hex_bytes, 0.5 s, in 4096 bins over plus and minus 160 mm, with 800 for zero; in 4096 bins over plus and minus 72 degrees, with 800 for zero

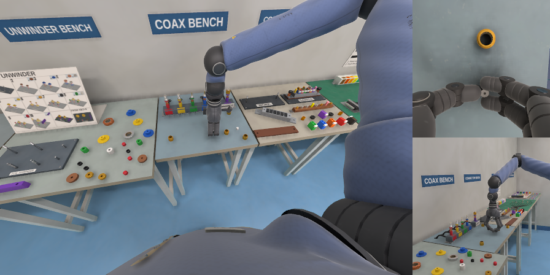R 33 547 503, 0 100 0, 1 0 -100, 0, tips 0 -12 158, 15 7 160, -15 10 160. Base. Camera 564, 0 77 64, 100 0 0

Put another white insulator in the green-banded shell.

5AD4A04D87D6801801FFF800800800800800800800800800800800800
